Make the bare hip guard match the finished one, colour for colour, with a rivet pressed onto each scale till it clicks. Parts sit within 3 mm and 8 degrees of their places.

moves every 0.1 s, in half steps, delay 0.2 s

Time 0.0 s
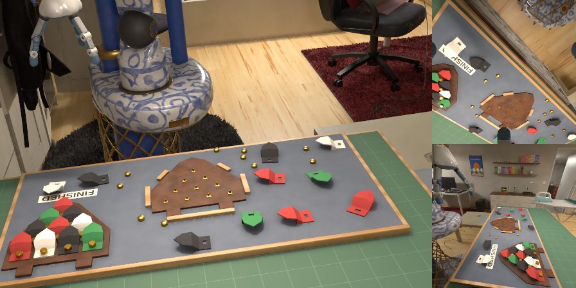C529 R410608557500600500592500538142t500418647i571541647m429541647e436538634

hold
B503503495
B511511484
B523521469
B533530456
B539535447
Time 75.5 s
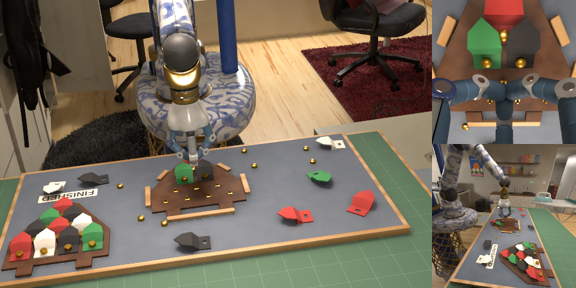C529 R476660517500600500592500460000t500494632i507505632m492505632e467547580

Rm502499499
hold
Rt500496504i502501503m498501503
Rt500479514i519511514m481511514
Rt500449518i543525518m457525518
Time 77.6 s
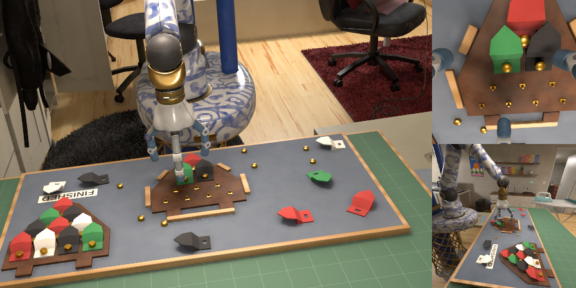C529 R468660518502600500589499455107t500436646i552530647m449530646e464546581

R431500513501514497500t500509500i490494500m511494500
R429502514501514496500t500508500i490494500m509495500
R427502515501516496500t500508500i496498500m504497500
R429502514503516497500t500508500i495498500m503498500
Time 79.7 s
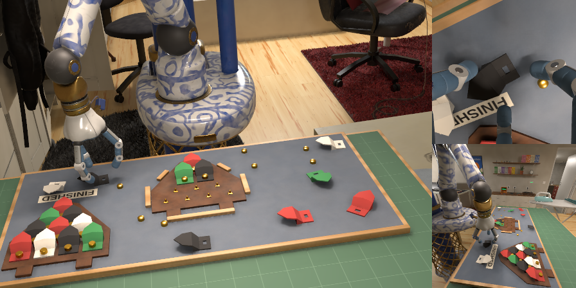C529 R421668527510599503569495428061t500461647i533519646m467519647e444552578

Rt500504500i496497500m504498500
Rt500508498i490494497m511494497
Rt500502500i499499500m502499500
Rt500506499i494497499m507495498
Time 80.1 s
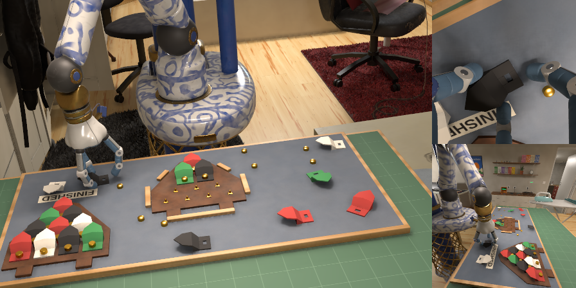C529 R421671527510599502569495428050t500467647i529517646m471516647e443552577

Rt500513496i488493495m514489494
R500490500t500514495i486492494m515488493
R502478499500502500500t500509497i495497498m509490496
R511462496502512499500t500505498i504502502m502490498
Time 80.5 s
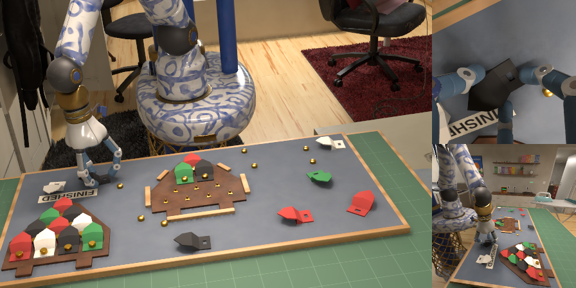C529 R421671527510599502569495428040t500470646i521512644m476517646e443552577

R525452492503528501500t500503499i508505504m498491499
R549458481503554501500t500502499i508505503m497492499
R571470473503576503500t500502500i507504502m498495500
R583482470503588503500t500501500m500497500
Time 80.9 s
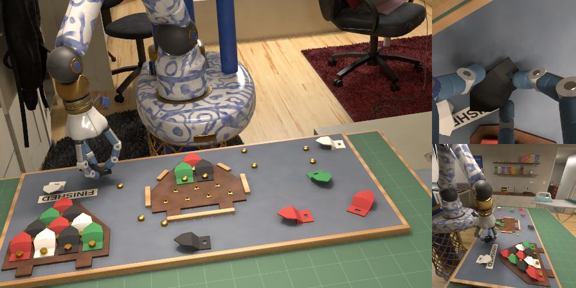C529 R423664526510599502561496421038t500469646i518510643m476517646e447549580

R584490469503592501500t500503499i501500500m504497499
R584496469502594499500t500505498i498499499m507496498
R586498466502594499500t500506498i496498499m508495497
R586504468502594499500t500506498m507494497
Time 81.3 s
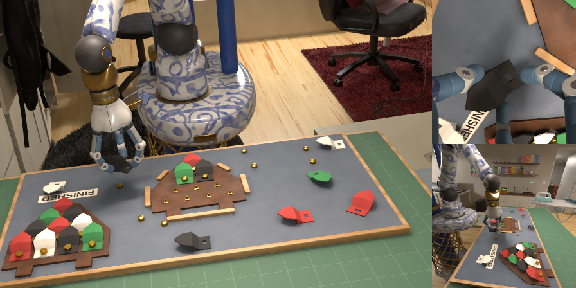C529 R442659519508600498497498400044t500468646i524514645m472515646e460547581

R583508470499590498500t500507498i497498499m507492497
R571516473499580496500t500506499m505492498
R558522478499566496500m504492498
R535526486499540498500t500505499i501501501m503493499
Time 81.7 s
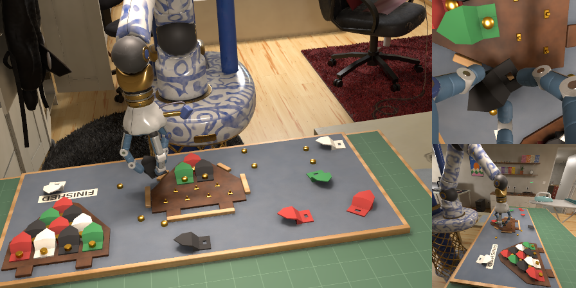C529 R457660514505600495442499418040t500469646i520512644m475516646e467547579

R513524495t500504499i503502501m502495499
R501516502t500503500i504502502m501496500
Rt500502499i504502501m501497499
Ri503502501
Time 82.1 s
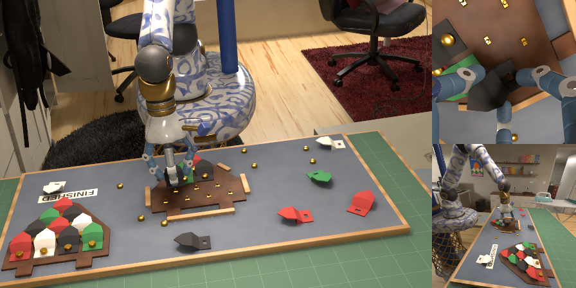C529 R465666511505600493420499440041t500469646i521512644m473516646e472550575

Rt500501499m502498499
Rt500502499m503497499
R498502501t500505499i497498499m507495498
R499506503t500509498i493496498m510493497
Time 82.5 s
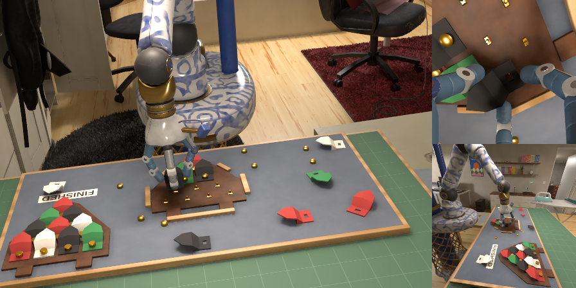C529 R465666511505600493420499440045t500468646i524514646m473516646e472550576

R501510502i492495497m510492496
R500512500t500507498i497498499m507492497
R500512500t500504499i502501501m503492498
R500512500t500503499i505503502m501493499
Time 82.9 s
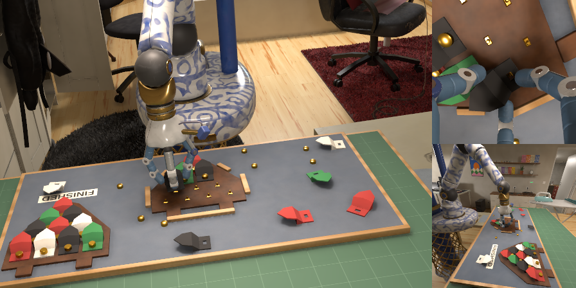C529 R465667511505600493420499440037t500470646i518510643m476517646e472550575

Rt500502500i505503502m500495500
R500506500500502500500t500502500i506504502m500496500
Rt500498501i506503502m498503501
hold
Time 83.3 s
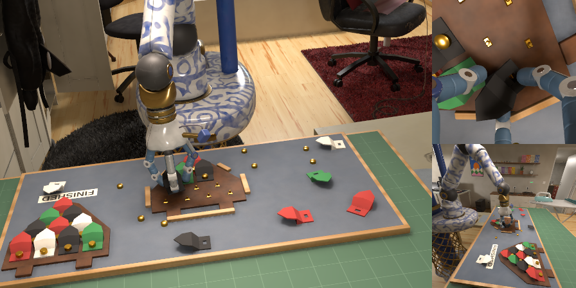C529 R465669511505600493420499440039t500471646i523513645m475512646e472551574

hold
Ri501501500
R500500500
hold
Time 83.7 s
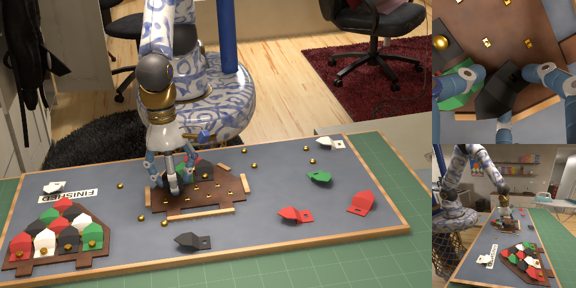C529 R465669511505600492419499441045t500470647i526515647m473515647e472551574

hold
hold
hold
hold
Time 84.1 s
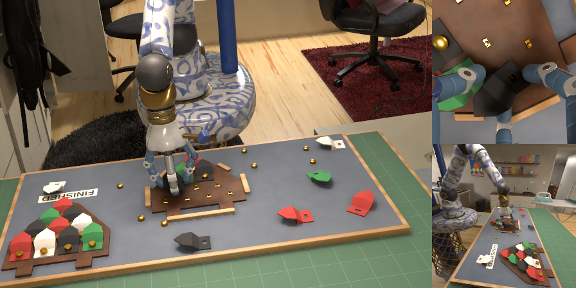C529 R465669511505600492419499441045t500470647i527515646m473515647e472551574

R501500502500506500500
R501500504500512500500
R501500504500518500500
R503500503500520500500
R503500503500518500500
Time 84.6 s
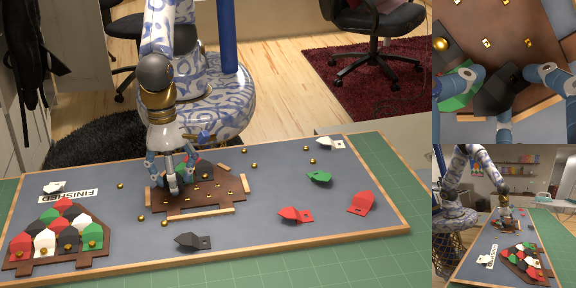C529 R465669511504600492416499445045t500470647i527516646m473515647e473551574

R501498504501514502500
R501498502501510502500
R501500502500504500500
hold
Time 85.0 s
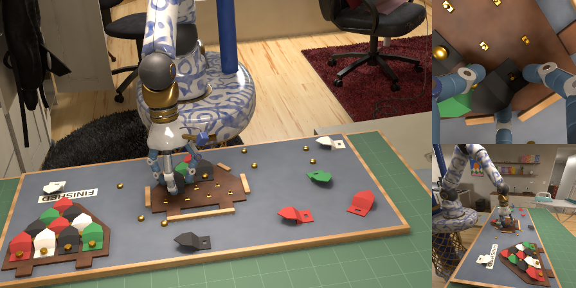C529 R466669512503600492410499456046t500469647i527516646m473516647e475550575

hold
hold
R500502500t500497500i502501500m498501500
Rt500492500i507504500m493504500
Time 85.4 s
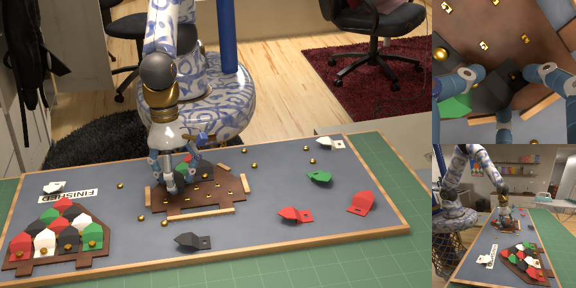C529 R466669512503600492410499457046t500469647i527516646m473516647e474550575

hold
Rt500494500
R500494500
R500488500t500499500
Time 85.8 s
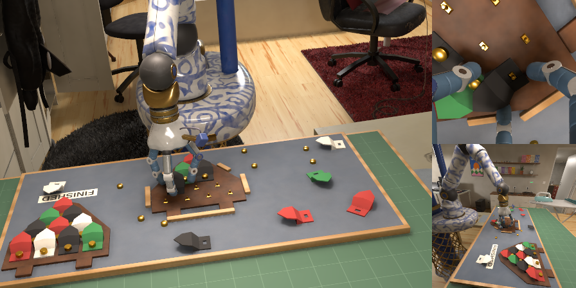C529 R466670512503600492410499457059t500462647i532519646m467519647e474550575

R500482500
R503476501500496500500
R520470508501478502500
R541470515499456503500
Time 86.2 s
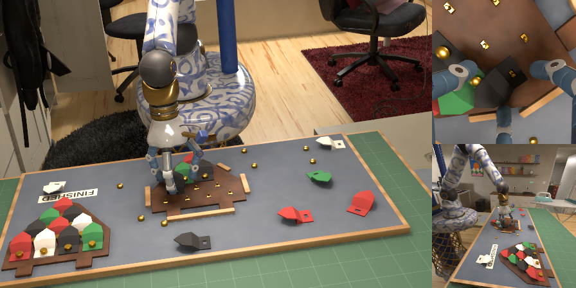C529 R466667512503600492410499457062t500460647i534519646m466519647e474549577

R563476523499430504500
R577482528499412504500
R584488530499406504500
R585492532499404504500
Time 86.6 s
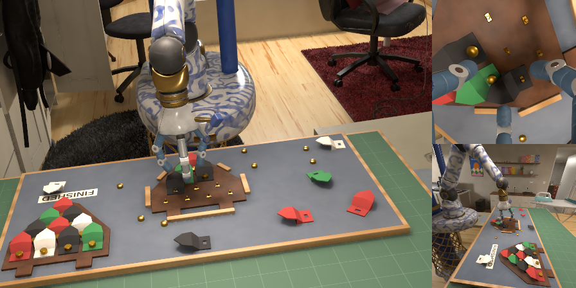C529 R473662515503600492427497432062t500460647i534520646m466520647e475547582

R587494532499404504500
R588494533497404503500
R585496532497404503500
R585498532499404503500
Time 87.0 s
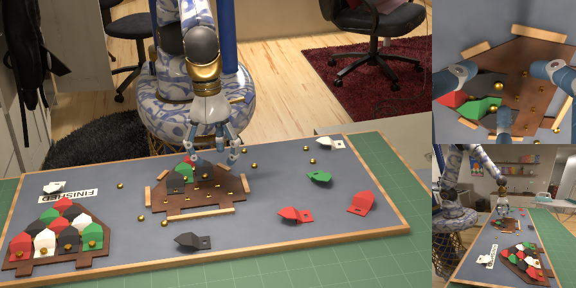C529 R494660523504600494497494400062t500460647i534520646m466520647e477544587

R587500532498404501500
R587500532496404501500
R585500532496404501500
R587500532496404501500
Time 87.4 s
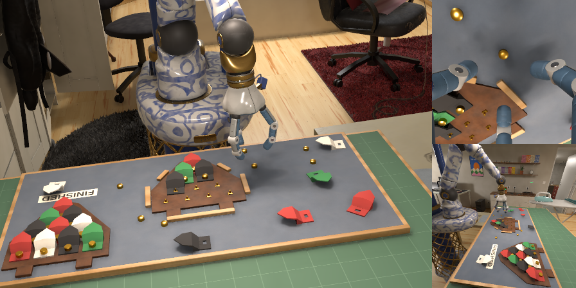C529 R510659529506600496555493417062t500460647i534520646m466520647e479544587

R587502532496404499500
R586504534496404499500
R585504532495404498500
R587506532493402498500
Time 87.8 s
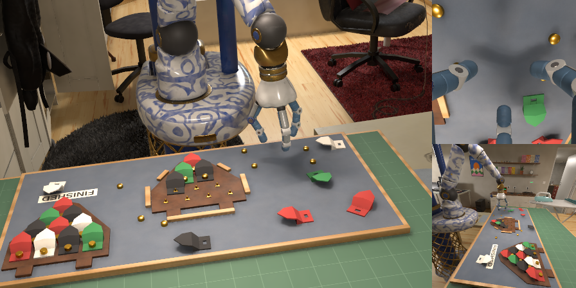C529 R530660536507600497598492482062t500460647i534520646m466520647e483547585

R587508532493404498500
R585510532493406498500
R576512529493414498500
R563516525495428498500
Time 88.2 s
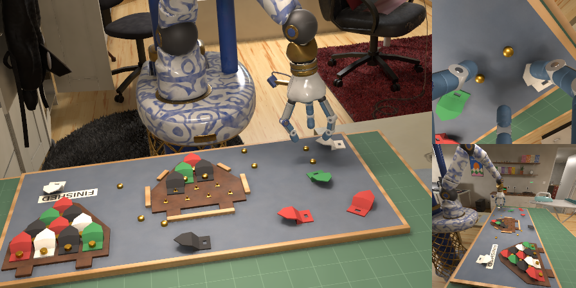C529 R548661543509600499586493551062t500460647i534520646m466520647e489551579

R546518516497450497500
R527516510497470497500
R510510505497486499500
hold
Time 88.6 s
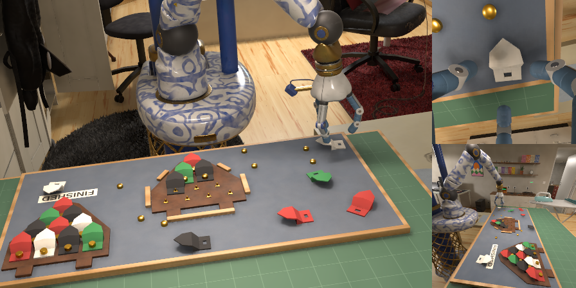C529 R560665548510600500554494584062t500460647i534520646m466520647e494555574

hold
hold
R498514501500498500500t500505500i496498500m505497500
R496528501502496499500
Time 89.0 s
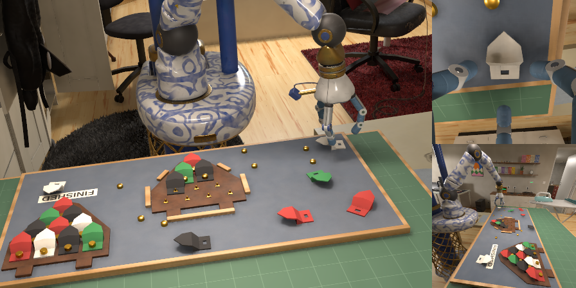C529 R561666548510599500550495586062t500460647i534520646m466520647e494556574

R496526501t500506500i496497500m505497500
R498512501t500505500i496497500m504498500
R500504500t500505499i495497499m506497499
Rt500513496i485491495m516491494
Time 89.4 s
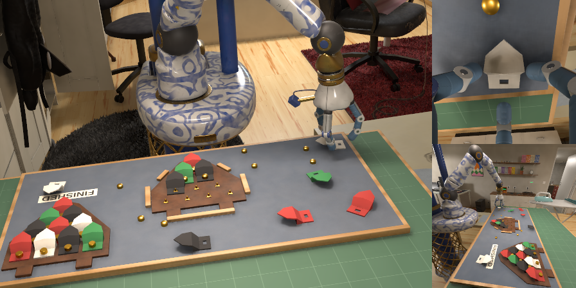C529 R560670549510599501549494587050t500467647i529517646m472516647e495558572

R500500500
Rt500510497i489491496m509495497
R500498500t500505499i497491499m498501502
R500488500t500503499i500492499m494503503
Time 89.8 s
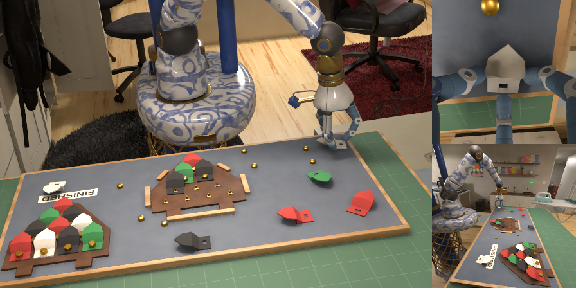C529 R560670549510599501549494587034t500471646i523518646m485509642e495558572

R497476499i501493500m493504503
R485462494501508502500t500502499i500495499m494503501
R470454485501518502500i499496499m496502501
R444460473501532504500t500502500i499497499m497502501
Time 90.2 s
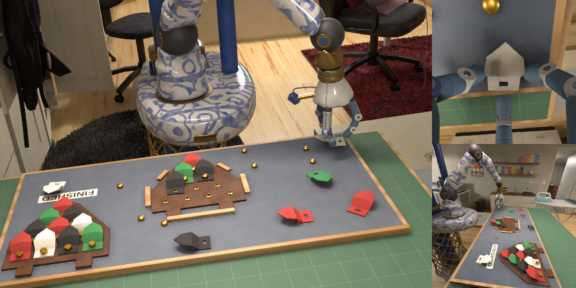C529 R559666548510599501551494586041t500469646i527516647m479512645e493556574

R419470462502546506500t500502500
R407480456502554506500i499498500m498501501
R402486453501558504500t500502500
R401492451499558504500
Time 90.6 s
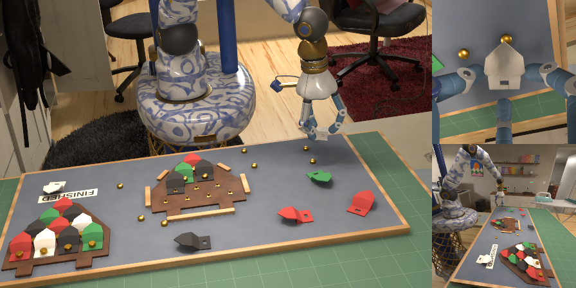C529 R544659541507600499574495567044t500469647i528516647m476514646e485550579

R399496452499556504500i498498499
R401498451499556504500t500501499
R401498451499558504500
R401500451499558504500
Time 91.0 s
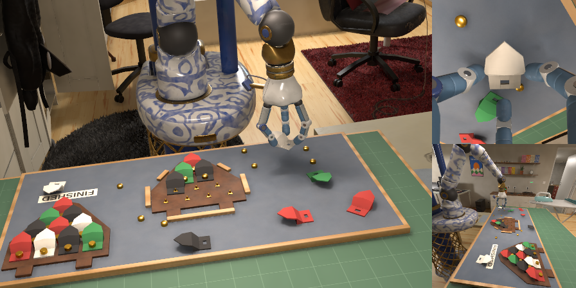C529 R526658532505600496593497536045t500469647i528516647m476514646e480547582

R402504453497558503500
R402508453497556503500
R404512455497556503500
R414518460497550503500
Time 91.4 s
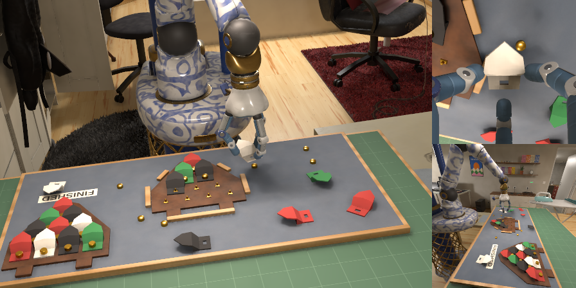C529 R503659520501600494599499489045t500469646i528516647m476514646e474546582

R432524468496540501500
R462526481496522501500
R485526493
R500516500
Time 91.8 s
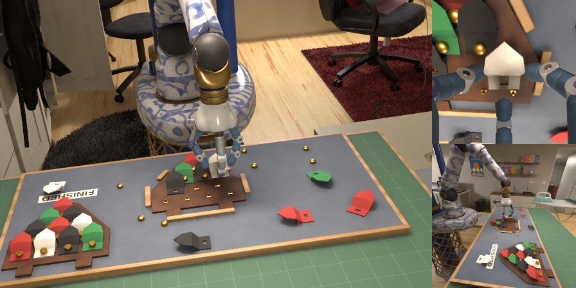C529 R488664513498600492592499461045t500469646i528516647m476514646e472548578

R501506502
hold
hold
R499500498497500499500
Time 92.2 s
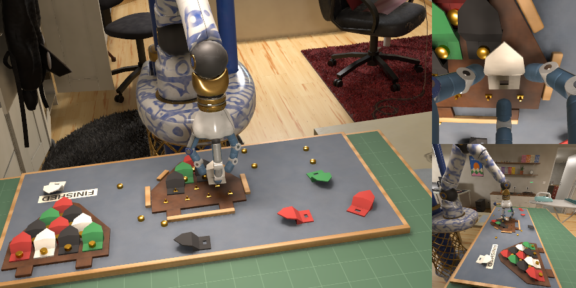C529 R488666513497600492592499461045t500469646i528516647m476514646e472549576

R499502498495502498500
R500508500
R499512498
R499512498e508504493
R500510500
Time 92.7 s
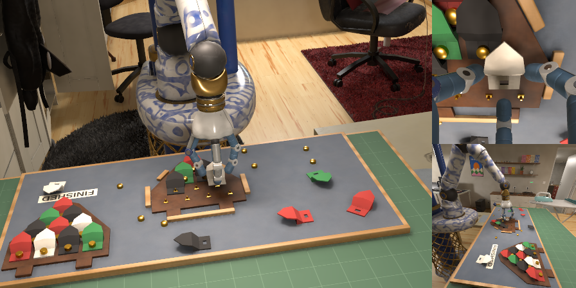C529 R488666513498599490592497460045t500469646i528516647m476514646e472549577

R503506501
hold
Rt500503500i497498500
Rm501500500
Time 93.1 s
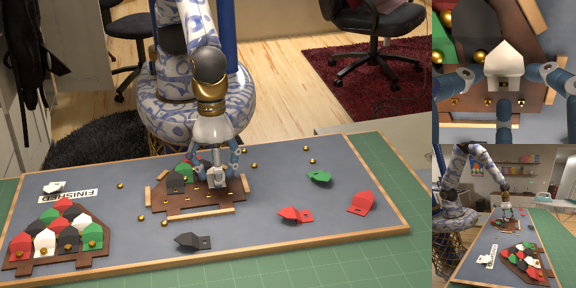C529 R488669513498599490592497460045t500468646i528516646m476514646e473550575

R500500500502500499500
R501498497511498501500i498498499
R501498496520498502500t500502499m499500500
R501502496516498503500
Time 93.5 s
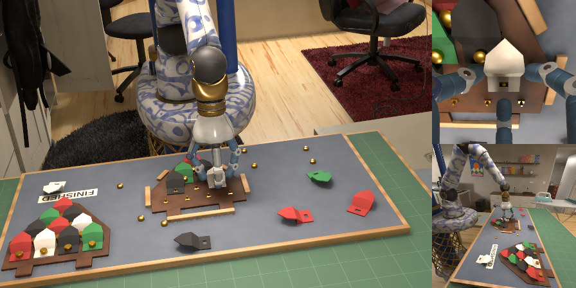C529 R488669513498600491592498460044t500469647i527516647m476514646e473550574

R501506497t500501500
Rt500501500
R500502500i499499500
hold
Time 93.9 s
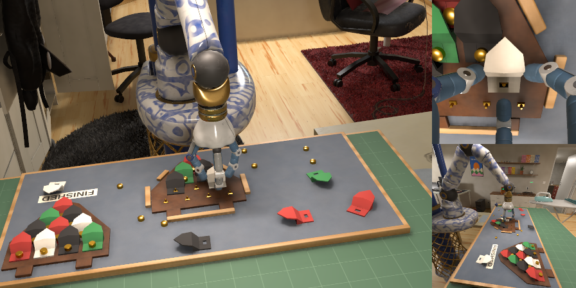C529 R488669513497600500592503461044t500469647i527516647m476514646e473553571

hold
R501498497513500506500
R502498495522498509500
R502504495518498509500
R500506500
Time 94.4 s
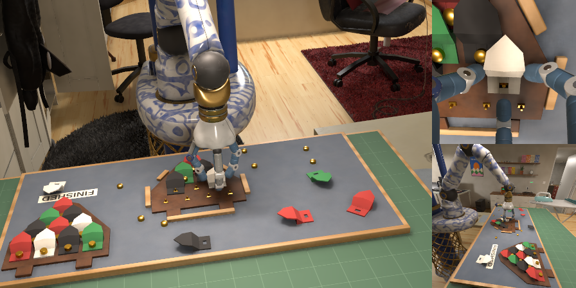C529 R489669512494600505592507462045t500469647i527516647m475514646e474555568

Rt500499500m498502500
Rt500499500
hold
hold
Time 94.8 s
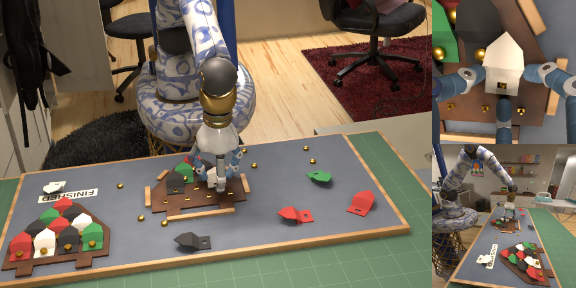C529 R489670512491599510592512463045t500469647i527516647m474515646e475556566

R502500499499494504500m498501501
R506500498499488509500
hold
hold
R500500500500498500500
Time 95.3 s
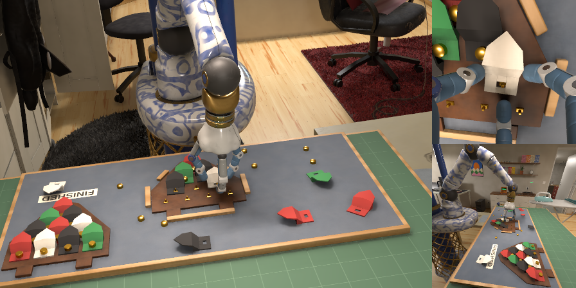C529 R489670512487599509593515468046t500469647i527515647m473515647e477557566

R500500500
hold
hold
R502500499498496505500
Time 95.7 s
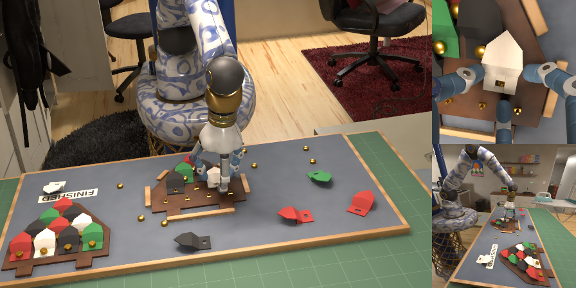C529 R489670512487599509594515469046t500469647i527515647m473515647e477557566

R506498498496490508500
R506498500498492507500
hold
R500500500
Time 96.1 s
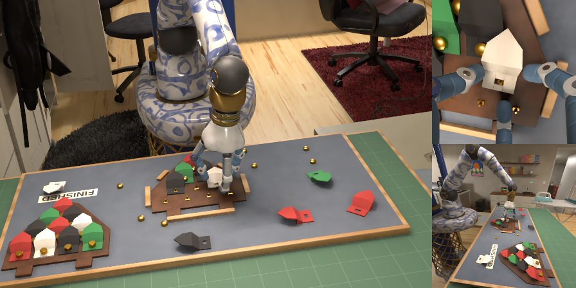C529 R490669512483598507594518473046t500469647i527515647m473516647e479557567

Rm501500500
R500500500497500499500t500498500i502501500m498501500
R499498496494502494500t500495500i505503500m496502500
R496494493490506489500
R494494487482510483500i503502500
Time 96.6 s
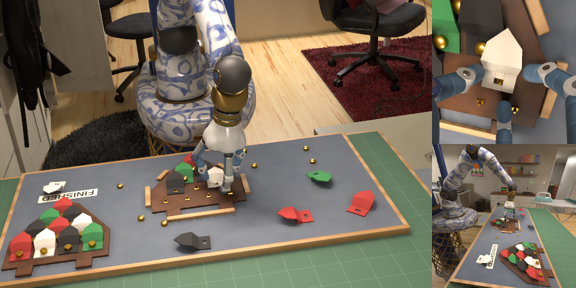C529 R490669512483598505594518472048t500468647i527516647m472516647e478556568

R492498484476514479500
R494502487478512480500
R494504489484508484500
R498504494490504491500
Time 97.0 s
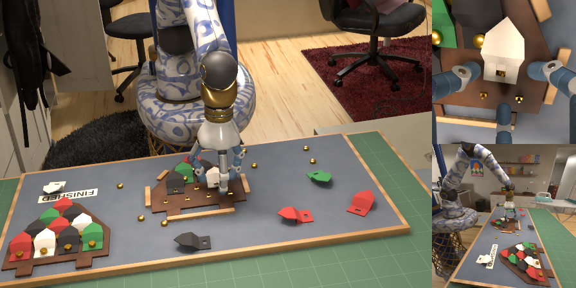C529 R489669509496600493593501464056t500464647i531518647m469518647e474552571

R499506498
hold
hold
Rt500503500i498498500m504498499
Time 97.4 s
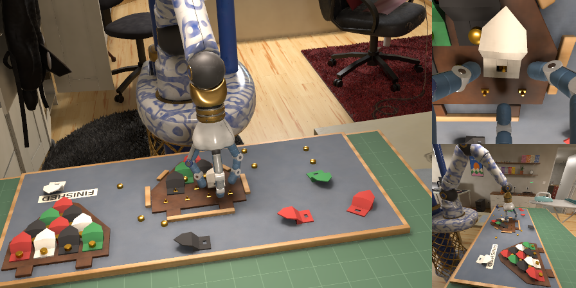C529 R489670507501599488592494461056t500464647i531518647m469518647e472552572

R501504502t500505500i496497500m505497499
R501504502500502500500t500505500m505497500
Rt500505500i496498500m504498500
Rt500505500i496498500m504498500
Ri496498500
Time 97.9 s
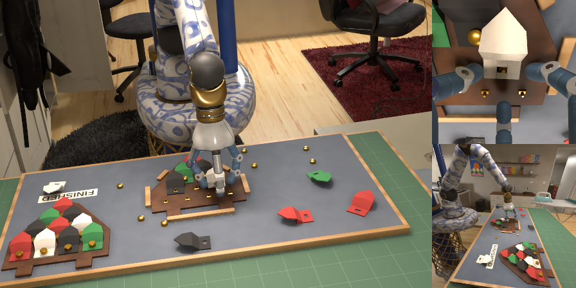C529 R489670508501599488592494461047t500468647i528516646m473515647e472552572

Rt500503499i496498499m504498499
R500502500t500506498i493496497m508496497
R500500500i494496498
Rm505497498
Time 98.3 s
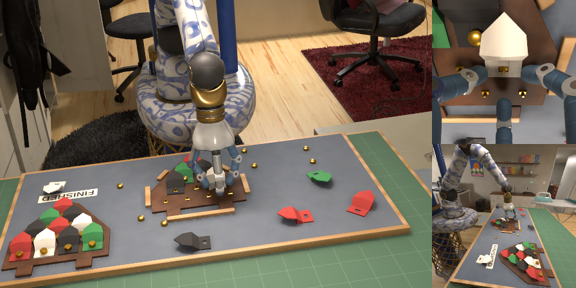C529 R489670508501599488592494460037t500473646i524514646m478513646e472552572

Rt500501500i499499500m500500501
Rt500500501m498501501
hold
Ri500499500
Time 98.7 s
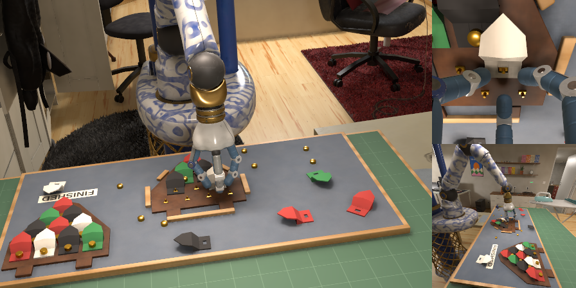C529 R489670508501599488592494461030t500476645i521513645m483510644e472552572

R500498500t500496500i503501500m496502501
R500494500t500490501i508504501m490506502
R500486500t500487500i512506501m486508501
R504476499t500490500m488506501
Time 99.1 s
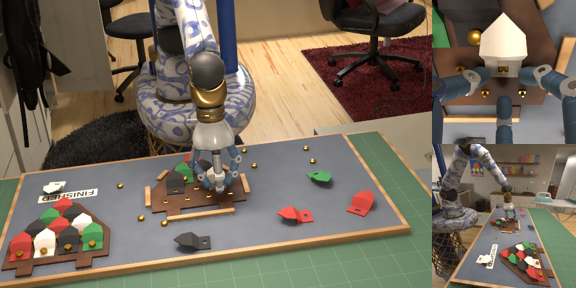C529 R489670508501599488592494461039t500471646i524514646m478513646e472552572

R521468493500506500500t500494500m493504500
R544464485498512501500
R572470475497522503500i501501500
R593480470495530504500
